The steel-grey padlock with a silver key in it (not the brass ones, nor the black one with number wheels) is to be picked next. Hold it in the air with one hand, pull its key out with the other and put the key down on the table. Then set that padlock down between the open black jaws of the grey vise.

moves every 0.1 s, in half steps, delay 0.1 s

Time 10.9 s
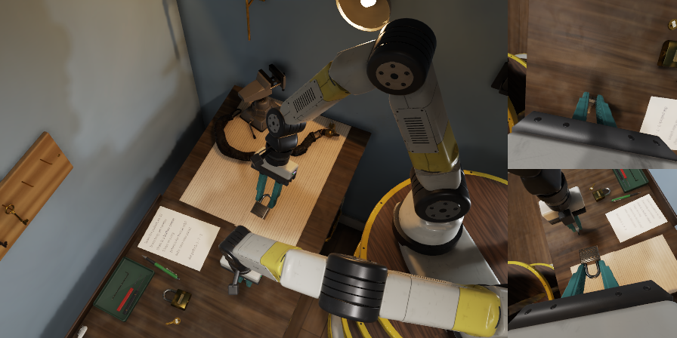C558 R494781400484595473419502558031e560653396 L479826349500600500411500546018e533700308

R504440593526514481500 L502520499500500500522
R505440595526514481500 L502510499
R505442595526512481500
R506448597524512479500
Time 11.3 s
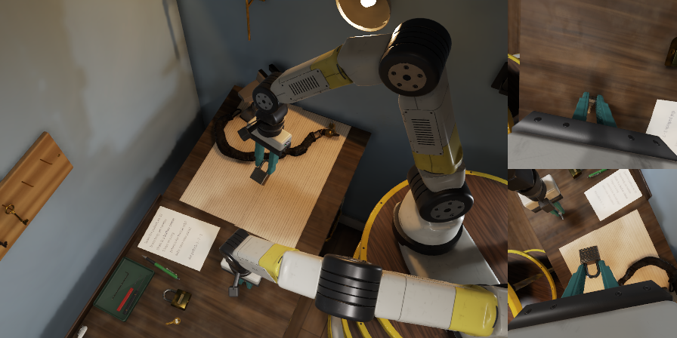C558 R495771418494599490424502565031e563651393 L479828349500600500411500546038e532702309

R506454599524512479500 L502496499
R505460602524512479500 L502482499
R506464604523512477500 L502464499500500500520
R507472608522512476500 L500442493
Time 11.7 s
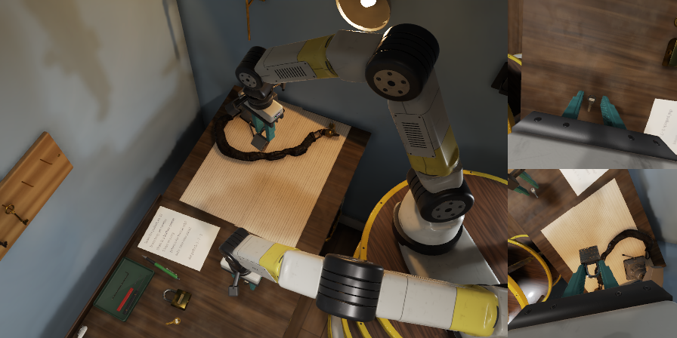C558 R495762440510599507431502572031e555654393 L479825349500600500411500546060e533700308

R507478608522512476500 L497426488
R508484607523512477500 L491416475
R511488608523512480500 L486412464
R517492606525512483500 L485418462
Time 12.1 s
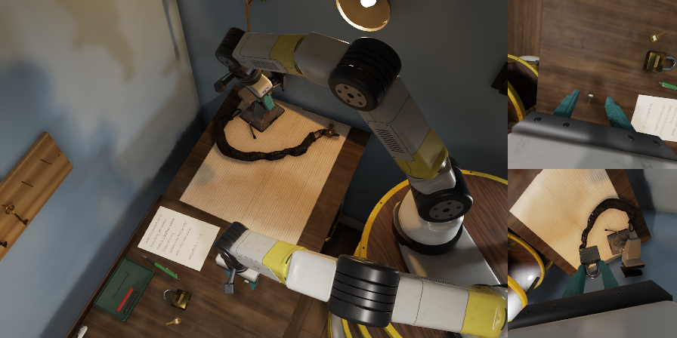C558 R497759464528594521439501579031e540664395 L476807344499600500411499546060e538690303

R525494606526510488500 L487434466
R529498606527510494500 L488452472
R534502602529508497500 L495468482
R538504590528506503500e487516513 L499484491
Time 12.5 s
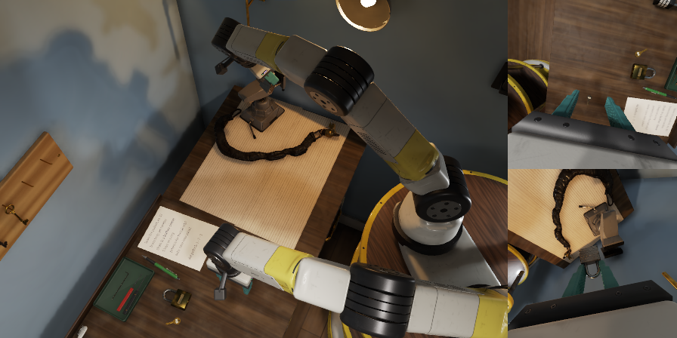C558 R502759487536586536445489583031e532672399 L473796338500600500411500546060e541686299

R536504577526504507500e497508509
R529504555521504506500e498504504
R519502533515502504500
R510500512
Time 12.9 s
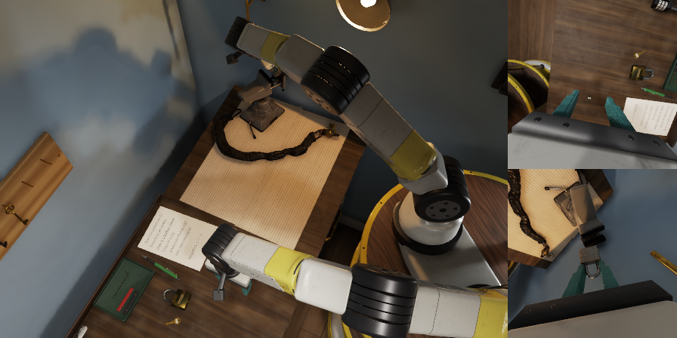C558 R508761500535581548448474582031e531672401 L473796338500600500411500546060e541686298

R506498501 L503498498
hold
hold
R500506500508500504500 L502498499
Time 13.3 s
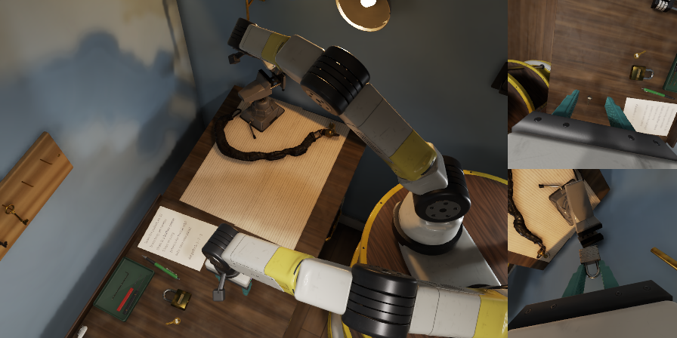C558 R508761501534580549448473581031e531672401 L473796338500600500411500546060e541686298

R495518503513500508500
R491530508509500506500
R491536515
R497532517
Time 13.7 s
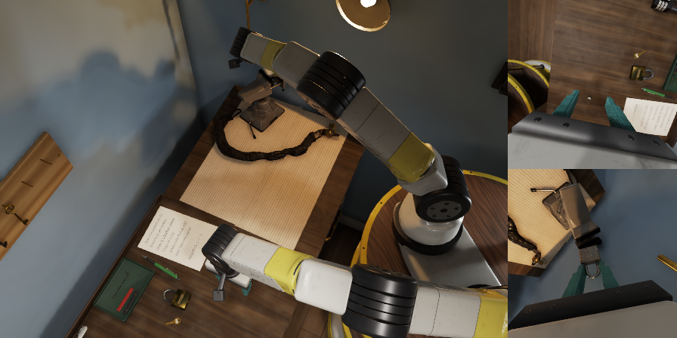C558 R506767503532579553449467580031e528676400 L473796338500600500411500546060e541686298

R503522515
R508514512
R511510509
R505510504503502498500
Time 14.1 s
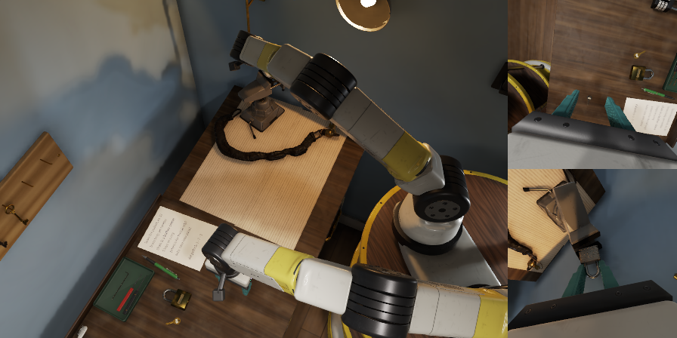C558 R507772506531579553450467580031e526678402 L473796338500600500411500546060e541686298

R500512500506504491500
R493518497508506483500
R491522497509506477500
R489526495510508475500
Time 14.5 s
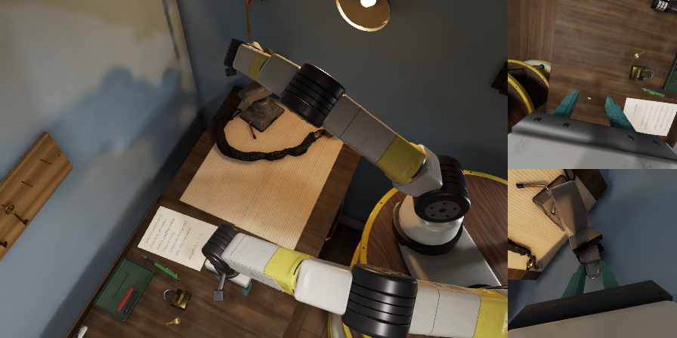C558 R505777506544571555449469580031e518688401 L473796338500600500411500546060e541686298

R491524494508508476500
R494518494502504482500
R498512497498502489500
hold
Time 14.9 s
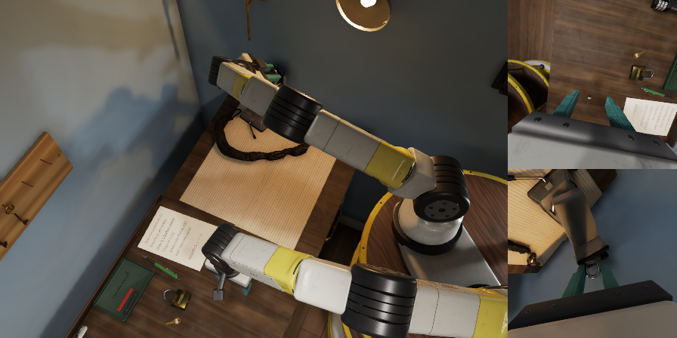C558 R503781505554564555448474582031e512699402 L473796338500600500411500546060e541686298

hold
hold
R502498499500500500512
hold
hold
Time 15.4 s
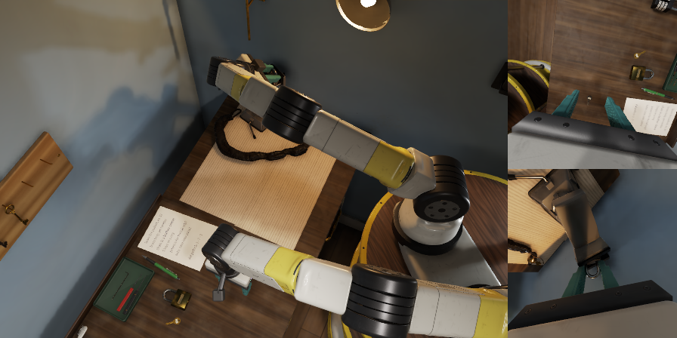C558 R503781506554564554448475582043e511700402 L473796338500600500411500546060e541686298

hold
hold
hold
R501500497500500500511
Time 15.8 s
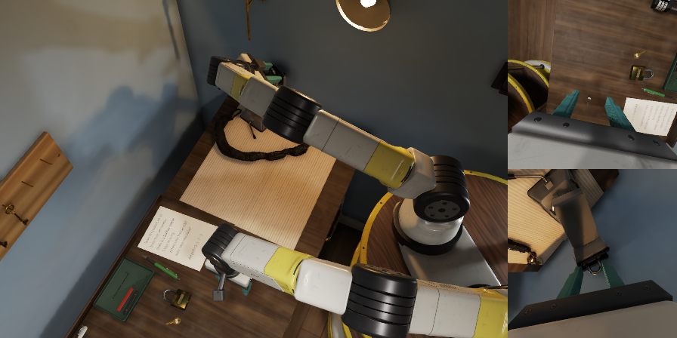C558 R503781506554564554448475582043e511700402 L473796338500600500411500546060e541686298

hold
hold
R503498498
R503498498501500502511
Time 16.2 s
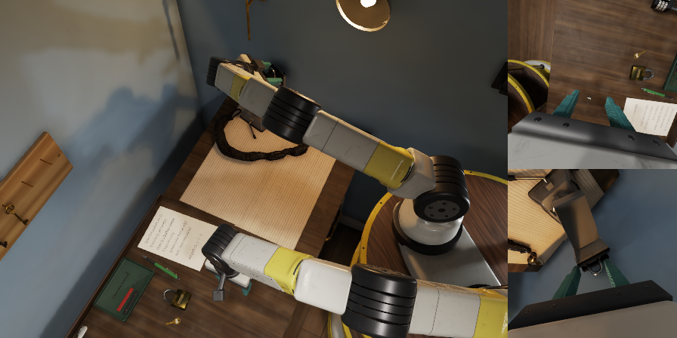C558 R503781505554564554448475582063e511700402 L473796338500600500411500546060e541686298

hold
hold
hold
R503498498500500500512
hold
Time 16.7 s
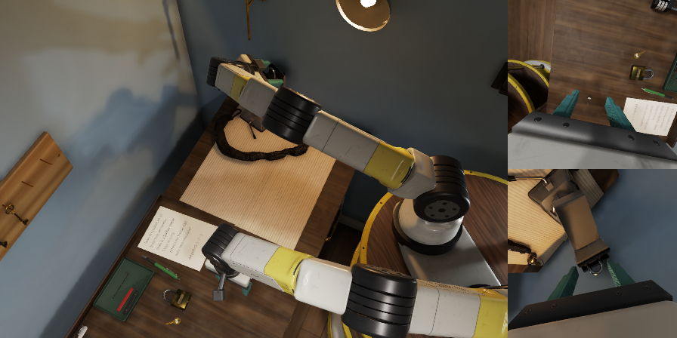C558 R503781505554564555448474581077e511700402 L473796338500600500411500546060e541686298

hold
hold
R498490494
R491478487
R485464477
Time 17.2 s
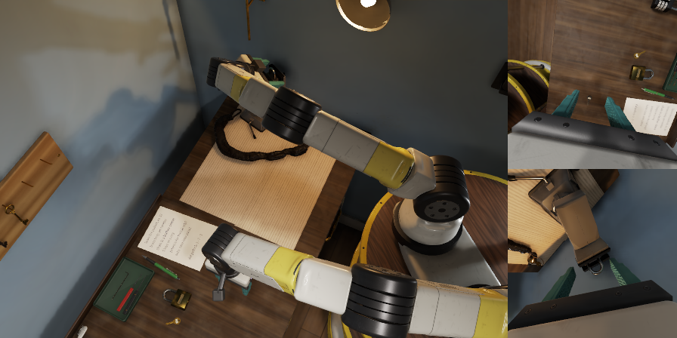C558 R502780504554564555448474581077e512699401 L473796338500600500411500546060e541686298

R483454468
R487448456500500500503
R494442444
R502440438
